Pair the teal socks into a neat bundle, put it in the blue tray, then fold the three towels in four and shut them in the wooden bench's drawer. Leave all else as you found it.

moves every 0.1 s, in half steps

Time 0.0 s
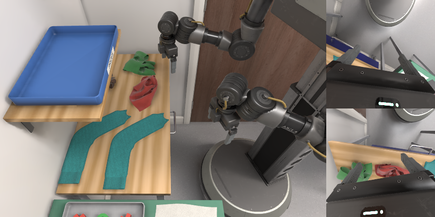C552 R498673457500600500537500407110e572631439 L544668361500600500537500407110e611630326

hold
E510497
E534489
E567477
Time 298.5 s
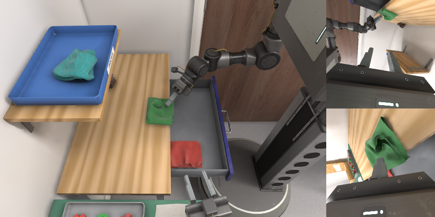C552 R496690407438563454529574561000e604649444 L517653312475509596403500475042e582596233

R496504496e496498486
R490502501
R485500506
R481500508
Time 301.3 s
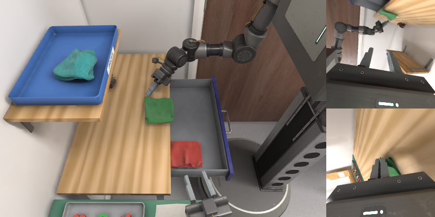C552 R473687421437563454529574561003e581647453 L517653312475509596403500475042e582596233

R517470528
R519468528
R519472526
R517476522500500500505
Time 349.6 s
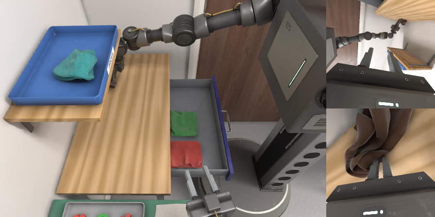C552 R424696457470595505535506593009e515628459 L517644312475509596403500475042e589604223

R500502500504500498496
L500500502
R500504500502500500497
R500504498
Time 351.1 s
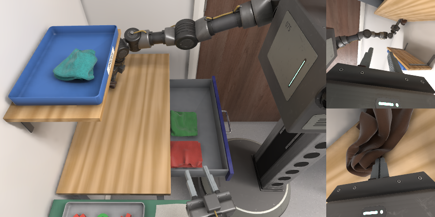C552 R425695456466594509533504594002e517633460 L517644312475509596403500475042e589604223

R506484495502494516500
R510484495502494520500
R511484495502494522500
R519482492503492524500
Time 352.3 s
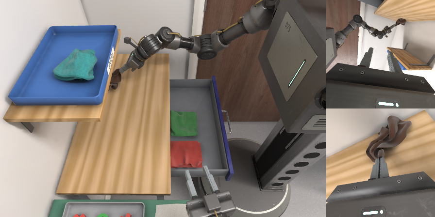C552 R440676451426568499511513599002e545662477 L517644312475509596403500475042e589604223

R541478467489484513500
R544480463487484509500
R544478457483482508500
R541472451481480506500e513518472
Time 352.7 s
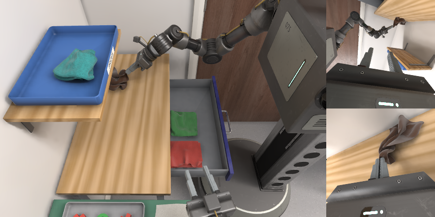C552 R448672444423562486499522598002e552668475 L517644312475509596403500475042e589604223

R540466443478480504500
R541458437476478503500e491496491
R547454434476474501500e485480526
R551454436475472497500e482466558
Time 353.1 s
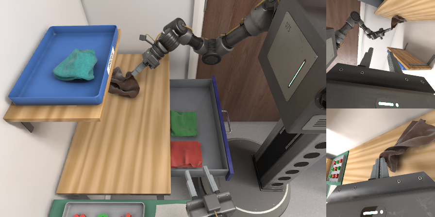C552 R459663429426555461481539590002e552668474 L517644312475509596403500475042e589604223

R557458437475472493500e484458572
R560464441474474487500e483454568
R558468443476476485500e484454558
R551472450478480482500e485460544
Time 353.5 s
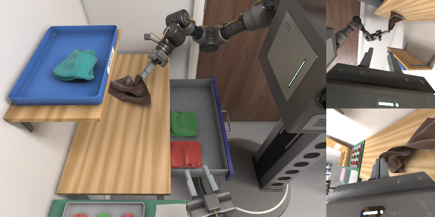C552 R471655417439552440470555578002e549659488 L517644312475509596403500475042e589604223

R544478457477484478500e485466532
R534482458477490476500e482470522
R527482455477492476500e481472514
R526482447477492474500e477472511
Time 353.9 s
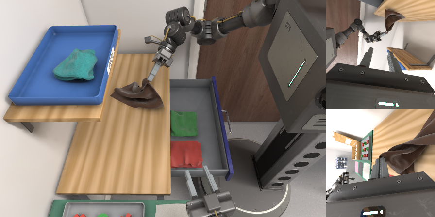C552 R478652409451551429475570567002e545653493 L517644312475509596403500475042e589604223

R528478441477492474500e474470505
R531476436479492472500e473480489
R533474436481492472500e473492471
R535474434481490474500e472500463
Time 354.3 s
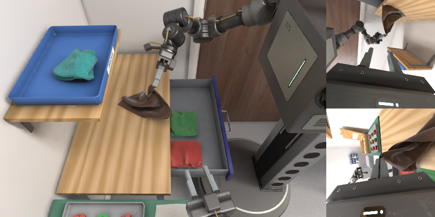C552 R484647396465547419487583554002e540649490 L517644312475509596403500475042e589604223

R535474434483490474500e471492471
R533474438485490475500e472482479
R532474446488490479500e475484477
R529478455490492481500
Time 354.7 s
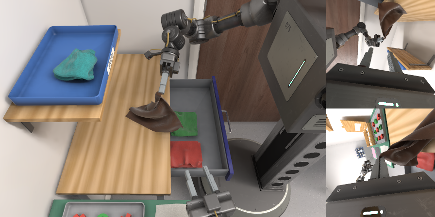C552 R492641381480542412500590543002e534646484 L517644312475509596403500475042e589604223

R524482463492494483500
R517486472495494489500
R512492483497496494500
hold
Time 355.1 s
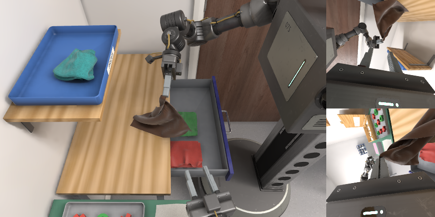C552 R495639376486541410506591540002e531646480 L517644312475509596403500475042e589604223

R502498500
hold
hold
hold
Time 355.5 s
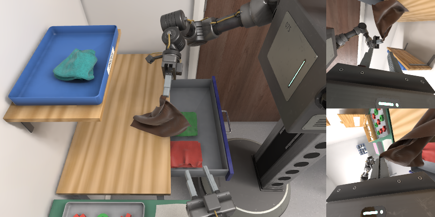C552 R495639376486541410506591540002e531646480 L517644312475509596403500475042e589604223

hold
hold
hold
R500496500
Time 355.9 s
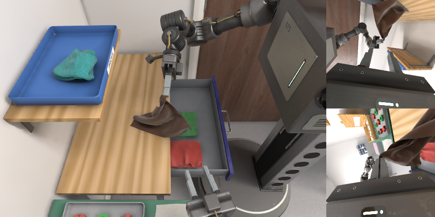C552 R495639376486541410506591540002e531646480 L517644312475509596403500475042e589604223

R500490500e502492500 Le498496500
R500486500e502486500
R502482500e502482500 L500502500e496494502
R502478500e500478500 Le496492502
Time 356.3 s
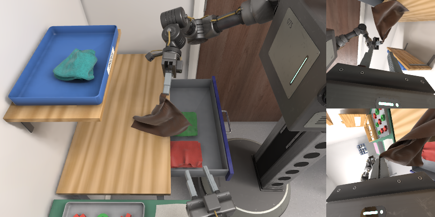C552 R496636376486541410506591540002e531643480 L517644312475509596403500475042e589603223

R500472500e500474500 Le494490503
R500470500e500470500 Le494488505
R500466500e502466500 Le494488505
R500464500e502464502 Le494486505
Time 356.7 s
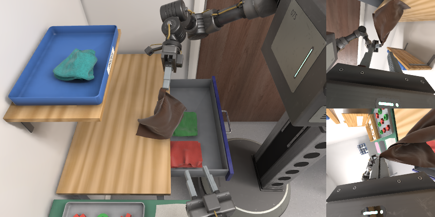C552 R495628376486541410506591540002e531636480 L516644312475509596403500475042e588601224

R500462500e502462502 Le493486507
R500458502e500460502 Le493484507
R500456502e500458500 Le493484507
R500456500e500458500 Le493484509
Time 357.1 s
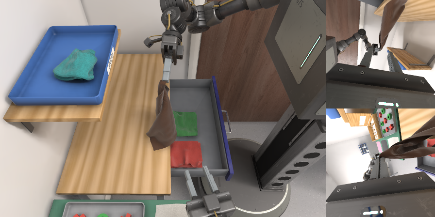C552 R495619376486541410506591540002e531628480 L516644312475509596403500475042e586597226

R500454500e500456500 Le493484509
R500456500e500456500 Le493484509
R500456500e500456500 Le493484509
R500456500e500456500 Le493484511
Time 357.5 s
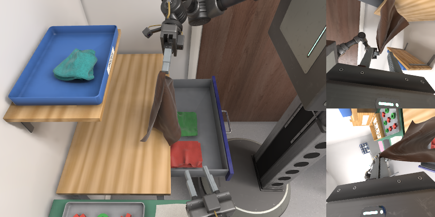C552 R495609376486541410506591540002e531618480 L516644312475509596403500475042e585594228

R502456500e500458500 Le493484511
R502458500e500458500 Le493484511
R500460500e502460502 Le493484511
R500464500e504462502 Le493484513
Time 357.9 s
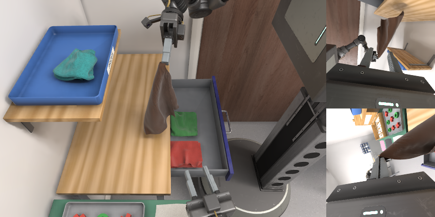C552 R495601376486541410506591540002e531609480 L516644312475509596403500475042e583591230

R500466502e502466500 Le495486511
R500470502e502472500 Le495488509
R500474500e500476500 Le497490506
R500478500e500478500 L500498500e497490506
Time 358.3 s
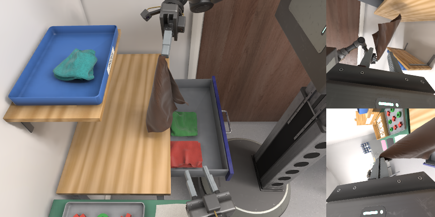C552 R495595376486541410506591540002e531603480 L516644312475509596403500475042e582588232

R500482500e500482500 Le498492504
R500486500e500488500
R500492500e500492500
L500498500
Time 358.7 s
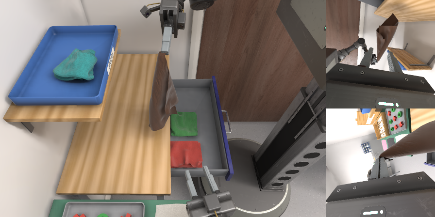C552 R495592376486541410506591540002e531600480 L517644312475509596403500475042e582587233

hold
hold
hold
hold
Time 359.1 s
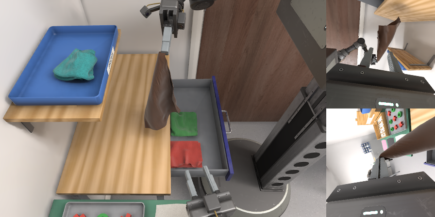C552 R495593376486541410506591540002e531600480 L517644312475509596403500475042e582587233

hold
hold
hold
hold
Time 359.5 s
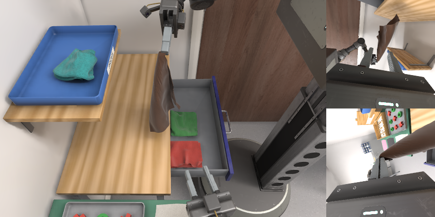C552 R495593376486541410506591540002e531600480 L517644312475509596403500475042e582587233

hold
hold
hold
hold
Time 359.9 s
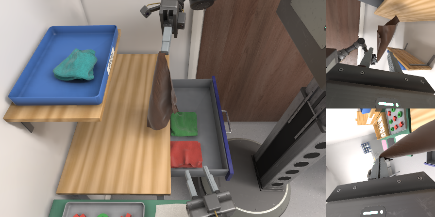C552 R495592376486541410506591540002e531600480 L517644312475509596403500475042e582587233

hold
hold
hold
hold
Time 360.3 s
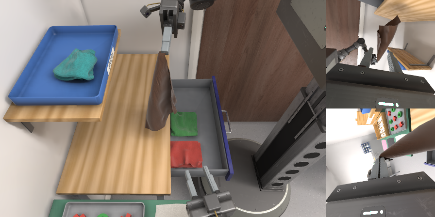C552 R495592376486541410506591540002e531600480 L517644312475509596403500475042e582587233

hold
hold
hold
hold
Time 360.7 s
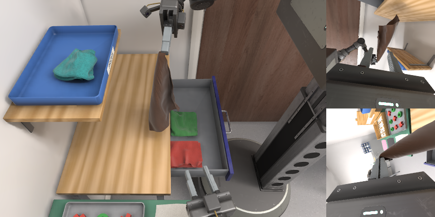C552 R495592376486541410506591540002e531600480 L517644312475509596403500475042e582587233

hold
hold
hold
hold
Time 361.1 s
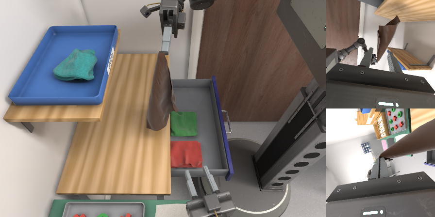C552 R495592376486541410506591540002e531600480 L517644312475509596403500475042e582587233

hold
hold
hold
hold
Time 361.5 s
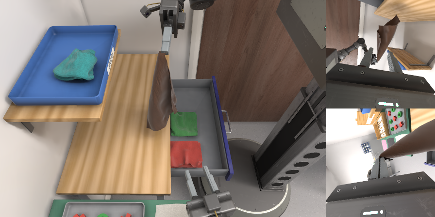C552 R495592376486541410506591540002e531600480 L517644312475509596403500475042e582587233

hold
hold
hold
hold
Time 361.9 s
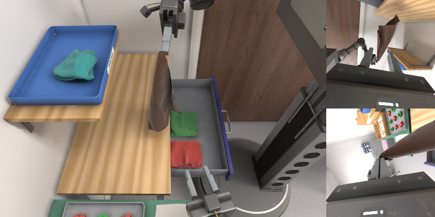C552 R495592376486541410506591540002e531600480 L517644312475509596403500475042e582587233

hold
hold
hold
hold
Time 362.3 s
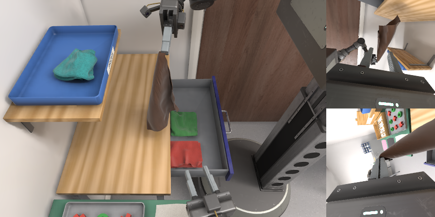C552 R495592376486541410506591540002e531600480 L517644312475509596403500475042e582587233

hold
hold
hold
hold
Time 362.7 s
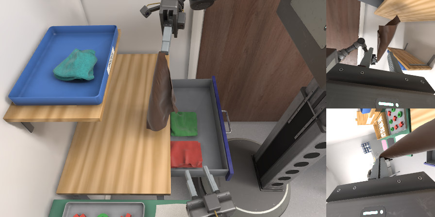C552 R495592376486541410506591540002e531600480 L517644312475509596403500475042e582587233

hold
hold
hold
hold
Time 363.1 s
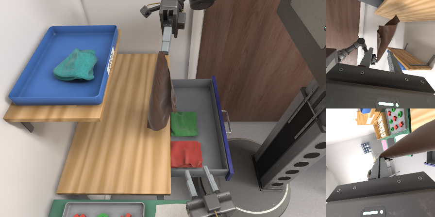C552 R495592376486541410506591540002e531600480 L517644312475509596403500475042e582587233

hold
hold
hold
hold
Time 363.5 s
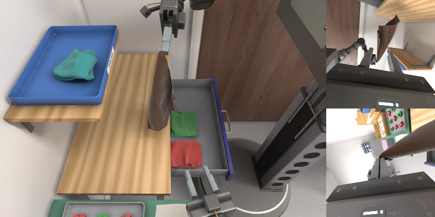C552 R495592376486541410506591540002e531600480 L517644312475509596403500475042e582587233

hold
hold
hold
hold
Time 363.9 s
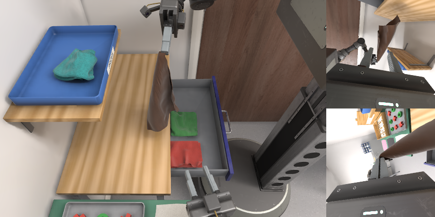C552 R495592376486541410506591540002e531600480 L517644312475509596403500475042e582587233

L495498513500504500500
L491498527502508500500
L485498546502510500500
L481496562502512500500
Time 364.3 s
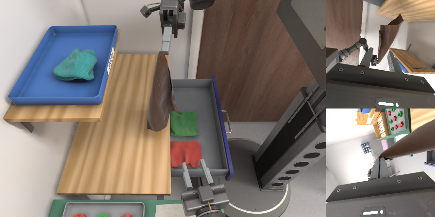C552 R495592376486541410506591540002e531600480 L515644318480508598402500480042e578589235

L476494575502514500500
L475494581502516502500
L476496577502516502500
L477496569502514500500
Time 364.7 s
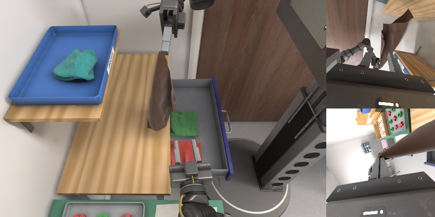C552 R495592376486541410506591540002e531600480 L509643336492506600400500492042e567595243

L482496552500512500500
L488498536500510500500
L496498517
L501500506
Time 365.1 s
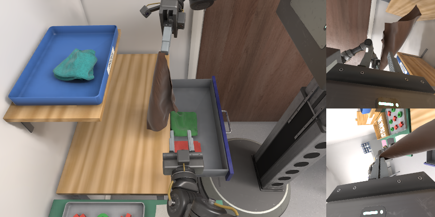C552 R495592376486541410506591540002e531600480 L507642342498505600400500498042e560597248

hold
hold
L497502512500502500496
L495502527502504500493
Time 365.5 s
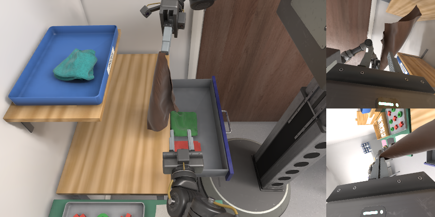C552 R495592376486541410506591540002e531600480 L507642344498505600400500498036e559598249

L495504545502504500500
L494506555502504500500
L495506561502506500500
L496504559
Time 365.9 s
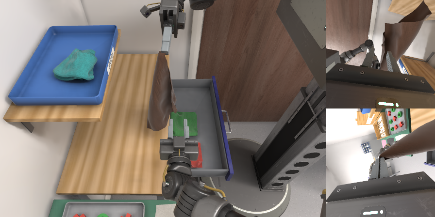C552 R495592376486541410506591540002e531600480 L505644356502503600400500502035e554602256

L498502553500502500500
L499500544500500500497
L500500540
L500500540
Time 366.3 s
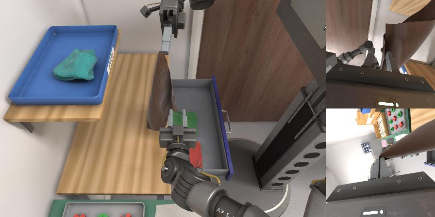C552 R495592376486541410506591540002e531600480 L505644365502503600400500502032e551605261

L499500530
L500500520
L501500510
hold
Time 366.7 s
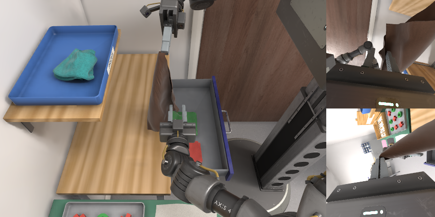C552 R495592376486541410506591540002e531600480 L505644369502503600400500502032e550607264

hold
hold
hold
hold
hold
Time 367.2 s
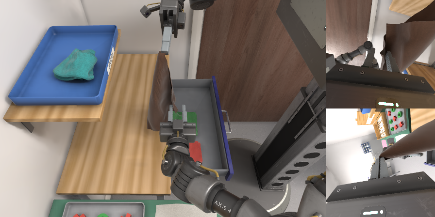C552 R495592376486541410506591540002e531600480 L505644369502503600400500502032e550607264

hold
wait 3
L500500500500500500490
L498500500
hold
